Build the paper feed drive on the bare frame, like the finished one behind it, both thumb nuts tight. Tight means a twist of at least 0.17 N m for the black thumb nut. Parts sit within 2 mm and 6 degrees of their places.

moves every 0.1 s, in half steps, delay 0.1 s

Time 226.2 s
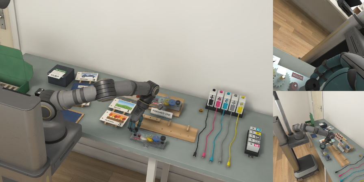C534 R518776575501600500431501428016t512524604i521554605m505553605e482700545

Rt502509498i499495499m500497499
R502500499500498500500t501500500i500499500m500499500
Rt500499500i500501500m500501500
R503500497500496500500t500498500i500502500m500501500
R503500497500472500500t500498500i500502500m500502500
R502500499500432500500t501498500i500503500m500503500
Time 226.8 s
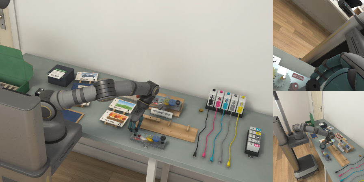C534 R518776574501600501432501426021t512522604i521555605m505554605e482700545

R501498502500396500500t501496500i500504500m500506500
R500498503500376500500t500497500m500506500e476454483
R500498503500372500500t500498500m500503500
R498498501500372500500i499501500
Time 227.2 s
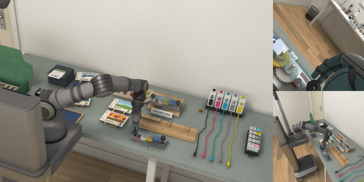C534 R519776574500600501489501401029t513518604i521559605m505560605e479695544

R498498501500372500500
R500500500500372500500e451446449
R498500501500372500500
R498500501500372500500e443456438
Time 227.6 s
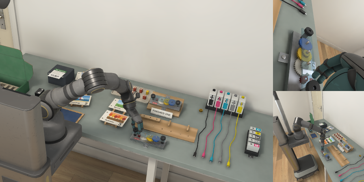C534 R519776574499600501571501429029t513518604i520560605m505560605e469682535

R498500501500372500500
R498500501500372500500e440472435
R498500501500372500500
R500500500500372500500
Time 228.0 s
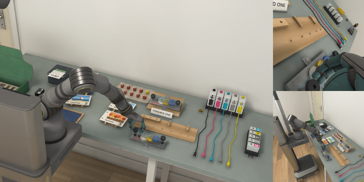C534 R518776574499600499600501501029t513518604i520560605m505560605e459677524

R500500500503388500500e468482490
R500502500503416500500
R504502502503442500500e493464583
R505496503502454499500e495464602
